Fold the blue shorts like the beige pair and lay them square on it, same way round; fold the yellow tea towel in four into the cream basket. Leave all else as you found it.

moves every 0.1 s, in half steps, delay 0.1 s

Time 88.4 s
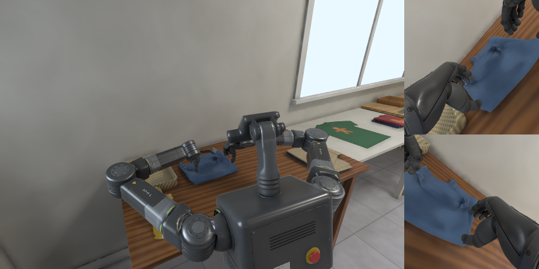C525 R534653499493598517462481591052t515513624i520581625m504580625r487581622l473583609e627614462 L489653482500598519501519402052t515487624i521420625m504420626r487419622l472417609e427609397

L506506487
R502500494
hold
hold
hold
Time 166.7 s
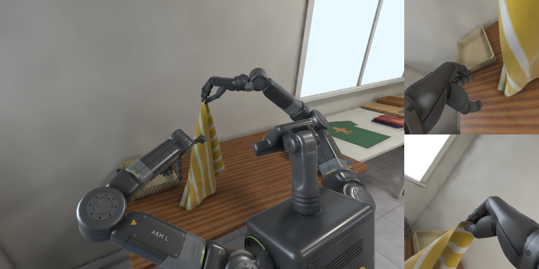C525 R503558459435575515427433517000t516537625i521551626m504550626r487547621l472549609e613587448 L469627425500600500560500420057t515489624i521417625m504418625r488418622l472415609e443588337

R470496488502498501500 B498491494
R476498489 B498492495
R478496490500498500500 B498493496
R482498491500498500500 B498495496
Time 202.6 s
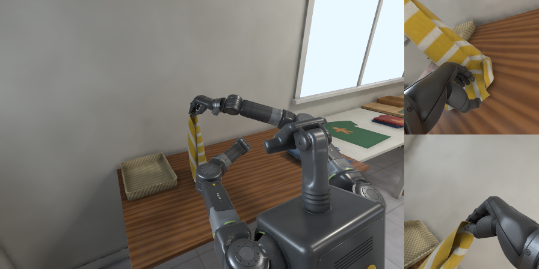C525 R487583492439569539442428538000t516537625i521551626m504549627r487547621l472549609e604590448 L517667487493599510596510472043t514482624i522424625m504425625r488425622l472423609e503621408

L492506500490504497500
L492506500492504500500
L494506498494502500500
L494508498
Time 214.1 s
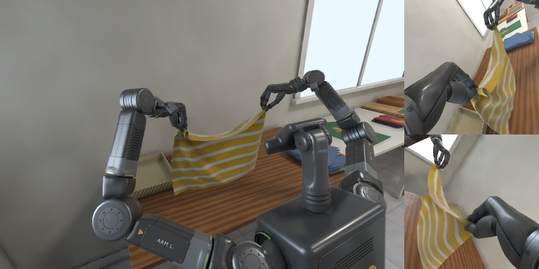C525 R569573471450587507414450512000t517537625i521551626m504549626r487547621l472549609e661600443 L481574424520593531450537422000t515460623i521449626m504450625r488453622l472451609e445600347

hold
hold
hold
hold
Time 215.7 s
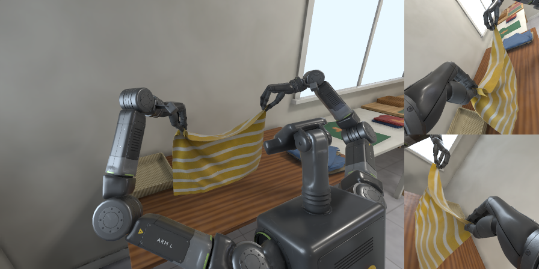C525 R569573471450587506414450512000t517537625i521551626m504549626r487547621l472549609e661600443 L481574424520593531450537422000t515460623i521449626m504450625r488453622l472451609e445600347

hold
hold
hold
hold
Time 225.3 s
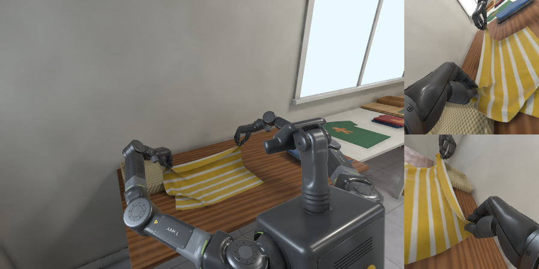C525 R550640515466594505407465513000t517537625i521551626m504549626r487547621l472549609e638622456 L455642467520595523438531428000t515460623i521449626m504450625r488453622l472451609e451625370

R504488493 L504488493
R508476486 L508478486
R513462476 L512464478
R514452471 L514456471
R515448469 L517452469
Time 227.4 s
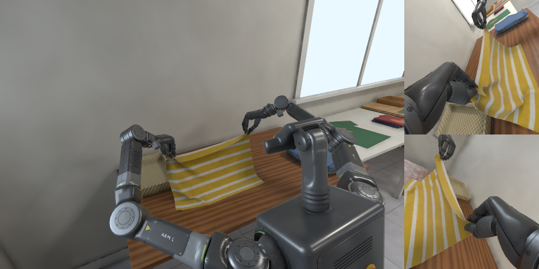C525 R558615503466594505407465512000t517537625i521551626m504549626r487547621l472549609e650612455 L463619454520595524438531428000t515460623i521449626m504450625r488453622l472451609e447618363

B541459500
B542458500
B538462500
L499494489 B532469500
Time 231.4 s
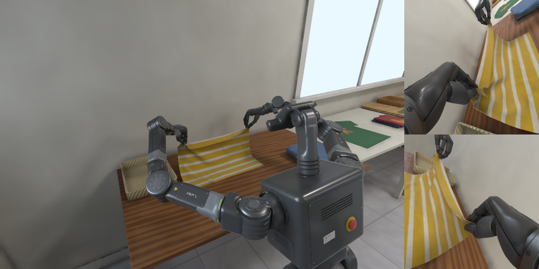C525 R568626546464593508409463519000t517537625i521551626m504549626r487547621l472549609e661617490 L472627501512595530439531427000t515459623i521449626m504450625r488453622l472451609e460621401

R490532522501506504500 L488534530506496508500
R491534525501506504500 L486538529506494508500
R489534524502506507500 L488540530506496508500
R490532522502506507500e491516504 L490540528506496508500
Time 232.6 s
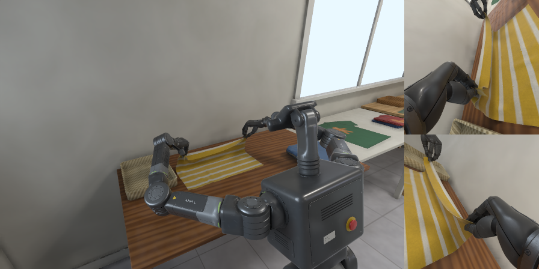C525 R567645548455588514415453525000t517537625i521551626m504549626r487547621l472549609e666628489 L471648504500592539436530429000t515459623i521449626m504450625r488453622l472451609e459632397

R519520453 L518518455502508501500
R519520453 L518516457501510502500
R520516456e534498480 L517514461501508502500
R517512461 L515510467501508502500
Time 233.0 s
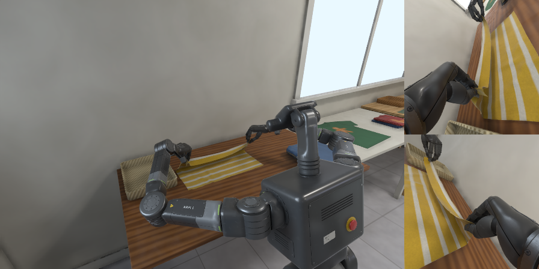C525 R570649539455588514416453525000t517537625i521551626m504549626r487547621l472549609e675630485 L475652495501592540431530434000t515459623i521449626m504450625r488453622l472451609e456635388

R513508468 L511506474
R510506478 L510506480500504500500
R506502487
hold
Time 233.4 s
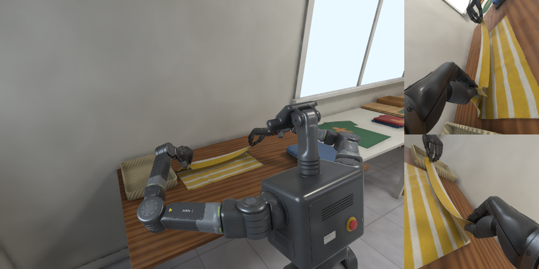C525 R573651534455588513415453525000t517537625i521551626m504549626r487547621l472549609e680629481 L477653491501591541429530436000t515459623i521449626m504450625r488453622l472451609e455636383

hold
hold
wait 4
R502500494 L502500494498502501500
R501504488501500502500 L501502488497504503500
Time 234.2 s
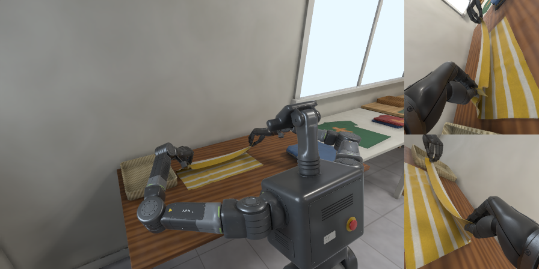C525 R573651533455588513415453525000t517537625i521551626m504549626r487547621l472549609e681629481 L477653491502591541429530436000t515459623i521449626m504450625r488453622l472451609e455636383

R503512480503500505500 L503506482494504507500
R505518474502500507500 L504510478494506509500
R508522471502500507500 L505516474491508510500
R508526469502500509500 L507518473489508511500e498490493
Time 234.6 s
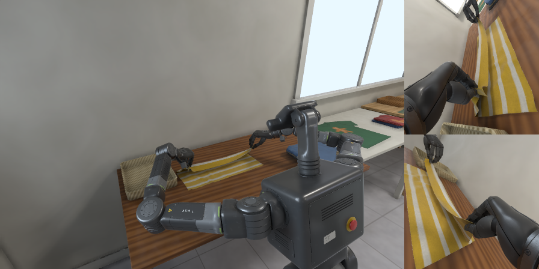C525 R573654530452587514417450525000t517537625i521551626m504549626r487547621l472549609e683630479 L477656487499593537426524437000t515459623i521449626m504450625r488453622l472451609e455636382

R509530467502500509500 L508522471489508511500
R509532467502500509500 L510522472489510511500
R510532470502500507500 L512526472489510509500
R510532470502500507500 L511528474489508509500
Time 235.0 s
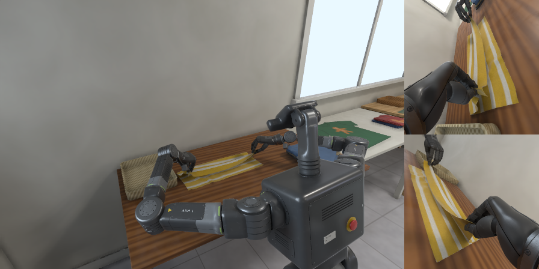C525 R575660524447584516420445524000t517537625i521551626m504549626r487547621l472549609e688633475 L479660482494595530421513441000t515459623i521449626m504450625r488453622l472451609e454635381

R512534472502500507500 L511530474492508508500
R512534472502500507500 L513532475490508508500
R511532476502500507500 L513532476492508508500
R510530478502500507500 L512528480492506506500
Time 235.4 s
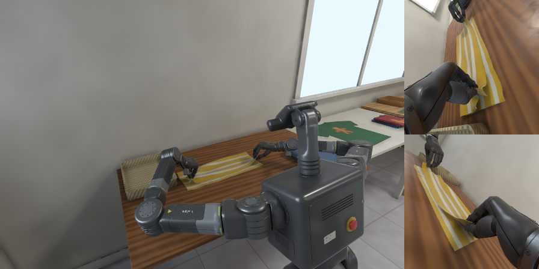C525 R577667519444581517423441523000t517537625i521551626m504549626r487547621l472549609e692636472 L481667477490597524417505444000t515459623i521449626m504450625r488453622l472451609e454635380

R509524484 L509522484495504505500
R508516488501500502500 L507514489495504503500
R504508493 L504508493
hold
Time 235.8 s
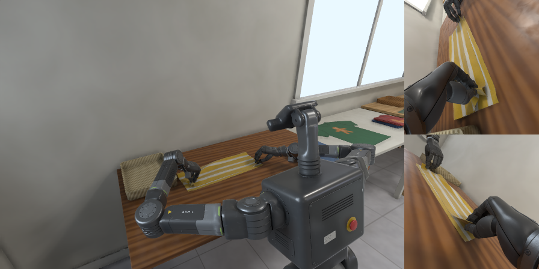C525 R578672516441579518424439523000t517537625i521551626m504549626r487547621l472549609e694639469 L482671474488597521415500447000t515459623i521449626m504450625r488453622l472451609e454636379

hold
hold
L501500498498500491500
R501496496 L499504498498502483500
L497506497497504474500
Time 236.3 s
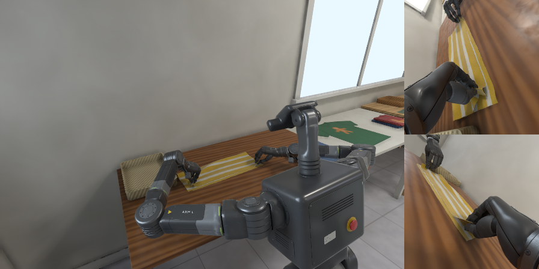C525 R578672516441579518424439523000t517537625i521551626m504549626r487547621l472549609e694639468 L483671474489597520415502447000t515459623i521449626m504450625r488453622l472451609e454637379

R502498494 L497506497497504472500
R502498494 L497506495495504472500
R502498494 L497506495496502476500
L499502498498502485500
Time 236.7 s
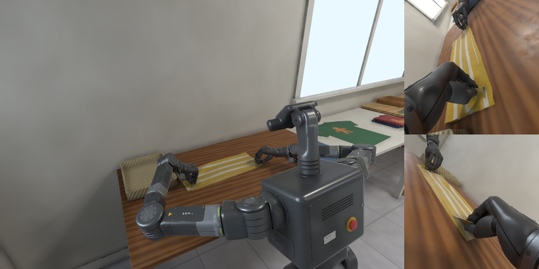C525 R579672515441579518424439523000t517537625i521551626m504549626r487547621l472549609e694639468 L483673474507598518416515449000t515459623i521449626m504450625r488453622l472451609e455640379

hold
hold
L501498498500500500500
hold
Rt505546473 Lt506461477
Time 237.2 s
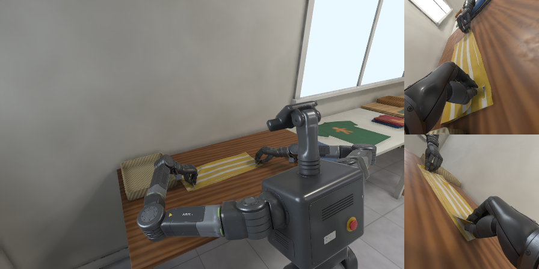C525 R579672515441579518424439523000t517537625i521551626m504549626r487547621l472549609e694639468 L483674473514598517416521449000t515459623i521449626m504450625r488453622l472451609e455641380

Rt503536482i498481491m501492495r499505501l499505501 L501498496499500502500t505470484i498519491m501506495r499495501l499495501
R501496498t500509495i500502499m500511500r499515502l498513501 L499498496497500503500t502496497i500498498m500490499r499483501l498484502
R503494497t498484500i500520500m499522500r499524501l499525500 L499498496495500505500t500520501i500479500m500482500r500474500l499477501
R505494495t498477500i500524499m499523499r500522500l501519500 L497498495494500507500t501526502i500479500m500478500r500480500l501478499e498486508
R505494495t499476501i500522499m499517499r501513499l501513499 L497498495494498507500t500524501i499479499m500483500r501491499l502490499
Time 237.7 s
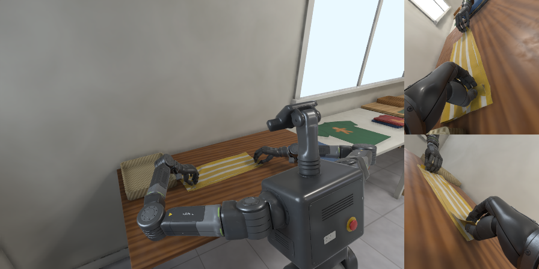C525 R579672515441579518424439523016t516532624i521562626m504565626r486566623l470568610e694639468 L482674473512598514416517449016t515467623i521437626m504436625r487432623l471432611e455641380

R505494495t500489499i500510499m500508499r501507499l502508499 L495498495494498507500t500514500i500491499m500491500r501494499l502493498
R507496496t500491500i500502500 L495500496494500507500t500509500i500497500l501496499
R509496496t499492500 L495500496496500505500t501507500
R512496495 L495500495496500505500
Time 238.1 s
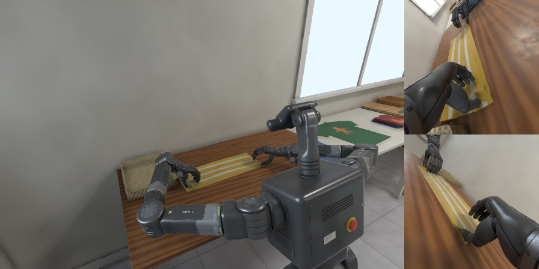C525 R580671514441579518424439523041t516520624i521577625m504577625r487576622l473579609e695638467 L481674472507599511416511448045t515483624i521423625m504424625r488424622l473422609e455638381

R514494494t499492501 L494500492496500505500t501504501
R519494493 L493498494496500505500
R523492492t499494501 L491496494t500502501
R527492491 L490494491t500501501
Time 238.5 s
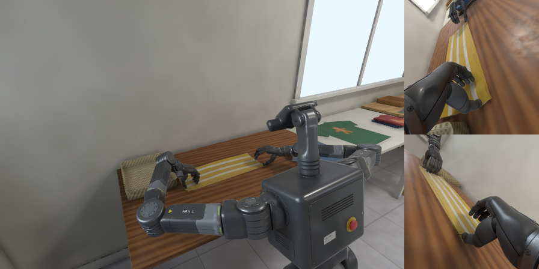C525 R583670513441579518424439523046t515516624i521576625m504577625r487577622l473579609e697637465 L480674471503600508415507447048t515486624i521423626m504424625r488423622l473421609e455637381

R530490489 L490488491t500498500
R525486490499496498500t499498500 L493482494t500496500
R520480495498492491500t500502500 L495474496499500502500
R512472501498488485500t500504500 L496466499
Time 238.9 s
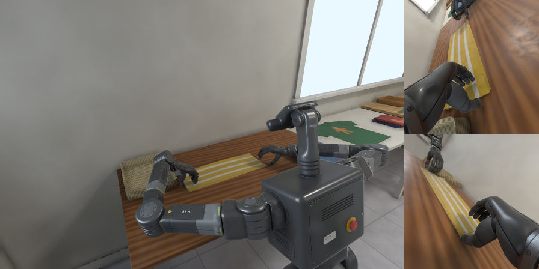C525 R588668512442580516423440522049t514512625i521576625m504577625r487577622l473579609e701635461 L478672470503600508415507447046t515485625i521423626m504424625r488423622l473421609e454637380

R505464504496486478500t501504500 L498456501499500504500
R501456502494482476500t500503500e480488528 L497446503499500504500t500499500
R501450502495482474500 L499440504497500503500
R502460501496488482500 L499454504
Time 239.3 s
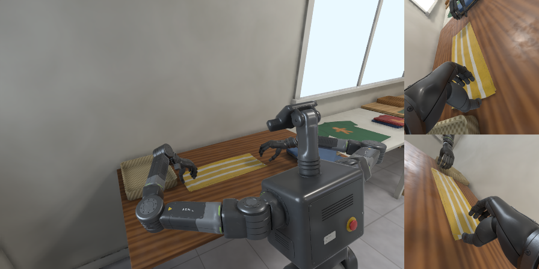C525 R590662512453588509414452515045t515516625i521576625m504577625r487577622l473579609e699633464 L477663471501600507415505447045t515483625i521423626m504424625r488423622l473421609e454634382

L500476500
R501496498499500498500
hold
hold
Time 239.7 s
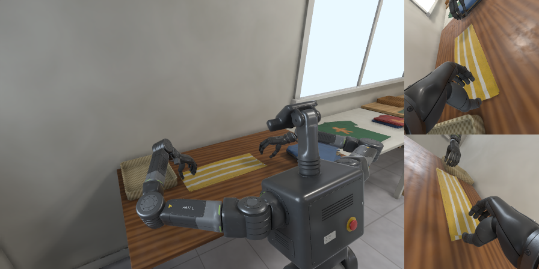C525 R590658512458591506410458513044t515517625i521576625m504577625r487577622l473579609e697632467 L477659471501600506415504447044t516483625i521423626m504424625r488423622l473421609e455632384

hold
R495496495501496498500t500502499r500499500l500499500 L508496508t499499500i500501500m500501501r500501500l500501500
R487494488501492496500t501507499i500497500m500499500 L519494520499502502500m500501501
R476490481500488492500t500503500i500499500 L534490536498504501500m500501500
R469490475501486488500t500506500i500497500m500498500 L544488545496504501500
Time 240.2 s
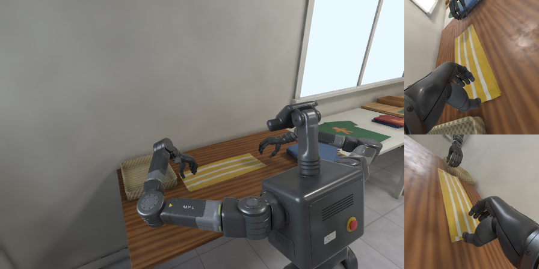C525 R589658511459591505409459510041t515520624i521576625m504577625r487576622l473578609e696632468 L479658473500600506415504447043t515482625i521424626m504424626r488424622l473422609e455631386

R463490469500482485500t500497500i500501500m500499500 L556488555496504499500e523486568
R456490463500478484500t500496500 L565488559496506501500
R454490465500478484500 L569488560496506501500
R452492464501478482500 L573490559496506501500
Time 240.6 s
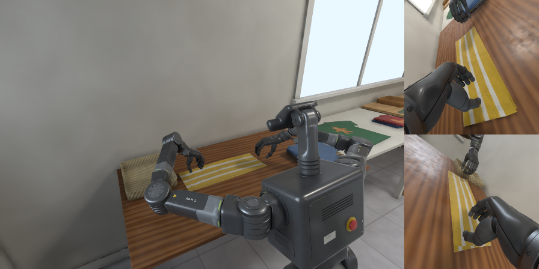C525 R582657506467595501405467499040t515520624i521575625m504575625r487576622l473578609e689633474 L489657483500600503413502450043t515482625i521424626m504425625r488424622l473422609e459629399

R451496466500478484500e440492544 L571494559498506501500
R451496466502478486500 L573496557498506501500
R451498468503480488500 L574498555499506502500
R451498468503482488500 L577502552499506502500e553488564
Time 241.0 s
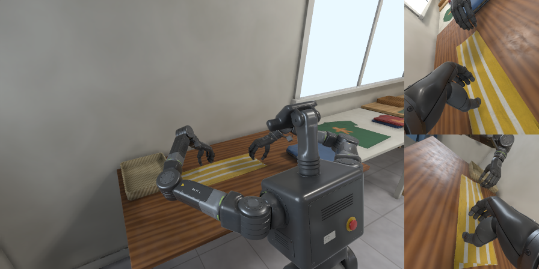C525 R573656499479598497404478485042t515518624i521575625m504575625r487576622l473578609e678632483 L503656495500600500411500454043t515482625i521424626m504425625r488424622l473422609e468628414

R448502469503484488500 L578504548499504502500
R446504469503484490500 L583504545499504504500
R446508471503484490500 L586508542
R447508473503484490500 L586510540499504504500
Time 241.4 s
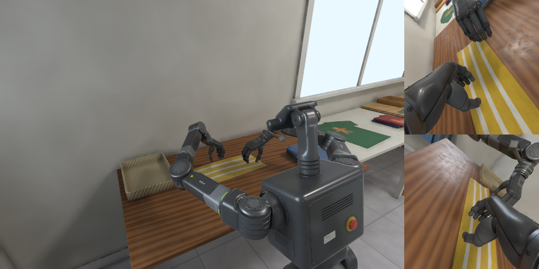C525 R564657494487599497405486473042t515518624i521575625m504575625r487576622l473578609e666631489 L518657505498600499410498457043t515482625i521424626m504425625r488424622l473422609e479626426

R451508476505484491500 L580512534
R456508480504486493500 L573510528499504502500
R465506484502490494500 L555508519e542494528
R474504489501494496500 L540504513501502502500
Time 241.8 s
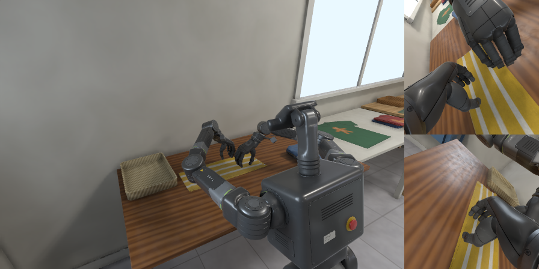C525 R554659489493600498408493463042t515518624i521575625m504575625r487576622l473578609e653631493 L534659513496600497409495459043t515482625i521424626m504425625r488424622l473422609e491625435

Re482494504 L519500505
R495498495 L508498500
hold
hold
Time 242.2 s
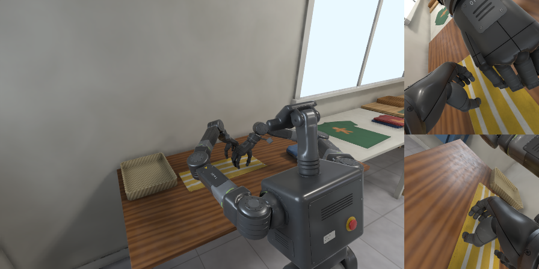C525 R551660488495600498408495460042t515518624i521575625m504575625r487576622l473578609e649630494 L539660515495600498409494460043t515482625i521424626m504425625r488424622l473422609e494624437

hold
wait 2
L497496495
hold
hold
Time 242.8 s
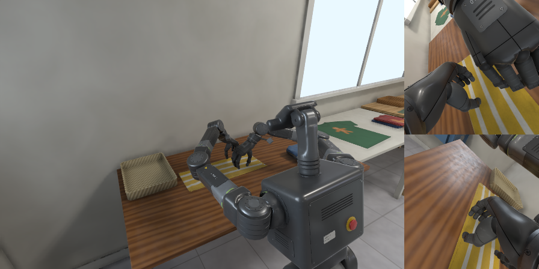C525 R551660488495600498408494460042t515518624i521575625m504575625r487576622l473578609e649630494 L539660515495600498409494460043t515482625i521424626m504425625r488424622l473422609e494624437

hold
B500499500
B502492500
L501498498 B505479500
B509464500
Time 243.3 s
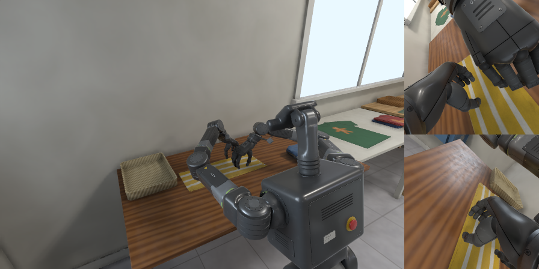C525 R551660488495600498408495460042t515518624i521575625m504575625r487576622l473578609e650630494 L539660515495600498409495460043t515482625i521424626m504425625r488424622l473422609e495624437

B512452500
B514445500
B514443501
B513447501
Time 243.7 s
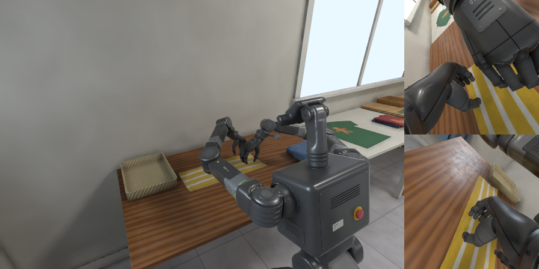C525 R566660501495600498408494460042t515518624i521575625m504575625r487576622l473578609e665630506 L555660527495600498409495460043t515482625i521424626m504425625r488424622l473422609e510624450

B511456500
R495496495 B508468500
B504483500
hold
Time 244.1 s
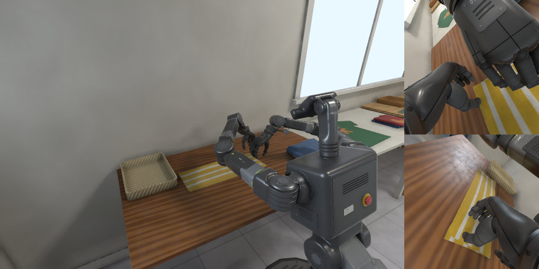C525 R582660514494600498408494460042t515518624i521575625m504575625r487576622l473578609e679630519 L570660540494600498409494460043t515482625i521424626m504425625r488424622l473422609e524624462

hold
hold
hold
R506500502500500500500
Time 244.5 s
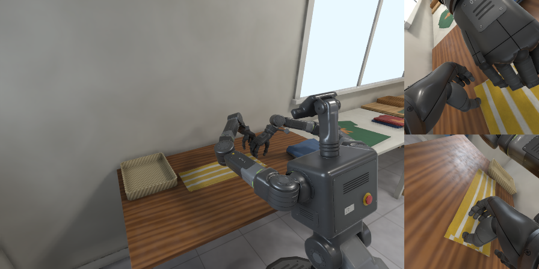C525 R581660513495600498409495460042t515518624i521575625m504575625r487576622l473578609e680630520 L569660540495600498409495460043t515482625i521424626m504425625r488424622l473422609e525624462

hold
R499498498
hold
hold
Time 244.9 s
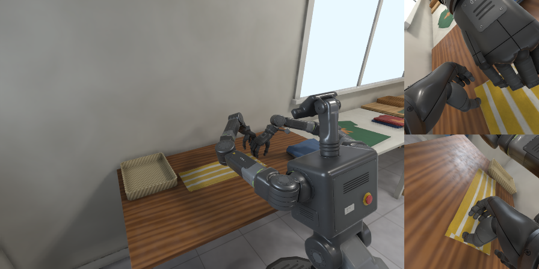C525 R582660514495600498409495460042t515518624i521575625m504575625r487576622l473578609e680630520 L571660540495600498409494460043t515482625i521424626m504425625r488424622l473422609e526624463

hold
hold
R499504498 L499504498
R499512496 L499512498501500498500
R499524496 L497524495501500496500
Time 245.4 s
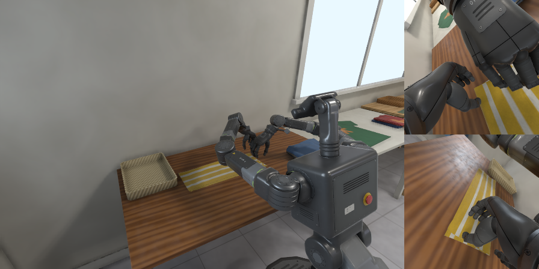C525 R582660514495600498409495460042t515518624i521575625m504575625r487576622l473578609e680630520 L570660540495600498409494460043t515482625i521424626m504425625r488424622l473422609e525624462

R501532496499500502500 L495530495504500495500
R499538496 L495536495504500495500
R500540494 L495538496504500495500
R500538494499500502500 L495540496502500494500
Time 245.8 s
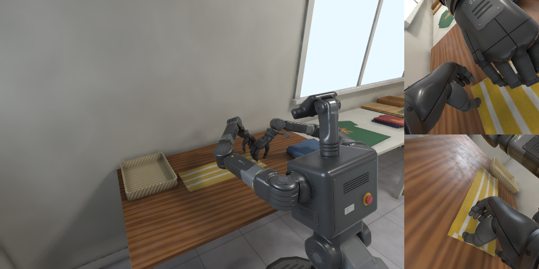C525 R582666514494600498409494460042t515518624i521575625m504575625r487576622l473578609e681634519 L570666540498600499409498460043t515482625i521424626m504425625r488424622l473422609e523629461

R502536494 L495536496
R499528496 L497528497501500496500
R499520496 L499518498
L499510498
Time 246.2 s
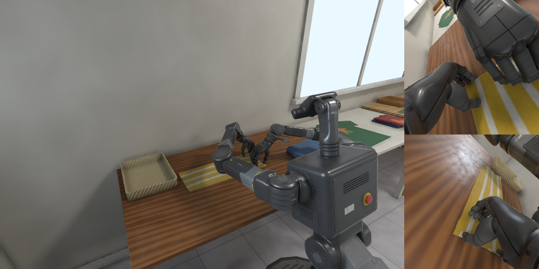C525 R582674513493600497409493460042t515518624i521575625m504575625r487576622l473578609e682638518 L569674540501600500408501460043t515482625i521424626m504425625r488424622l473422609e522634460

hold
R499508498 L499504498500500500500t501499500
hold
hold
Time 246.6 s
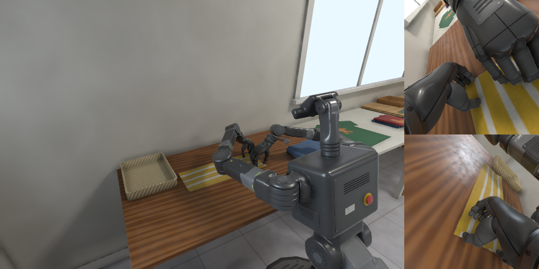C525 R582674513493600498409493460042t515518624i521575625m504575625r487576622l473578609e682638518 L569674540501600501408502460042t514482625i521424626m504425625r488424622l473422609e522635460

Rt500505500i500496500m500495500r500495500l500495500 L497504497t501494500i500506500m500505500r500505500l500505500
R497506497501500498500
Ri500496500m500495500r500495500l500496500 L495504496501500498500i500506500m500505500r500505500l500505500
R495506495i500496500m500495500r500495500l500495500 L495504496t500494500i500506500m500505500r500505500l500505500
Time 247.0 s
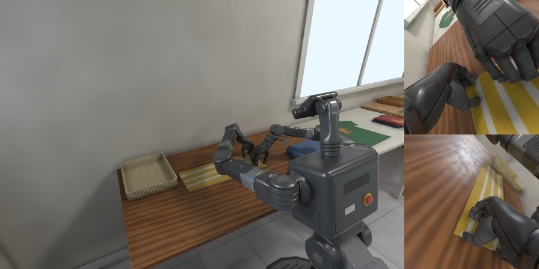C525 R582674513495600498408495460037t515519624i521572625m504571625r487571622l473574609e682638519 L569674540502600501408502460035t515479625i521429626m504429625r488428622l473427609e522635460

R497506495497500503500t500504500i500496500m500495500r500495500l500495500 L495504495i500506500m500505500r500505500l500505500
R497506495i500496500m500495500r500495500l500495500 L497504495t500494500i500507500m500505500r500505500l500505500
R497506497497500503500t501505500i500496500m500495500r500495500l500495500 L497506497501500498500t500494499i500507499m500505500r500505500l500505500
R497506497497500503500i500496500m500495500r500495500l500495500 L497506497t500493499i500507499m500505500r500505500l500505500
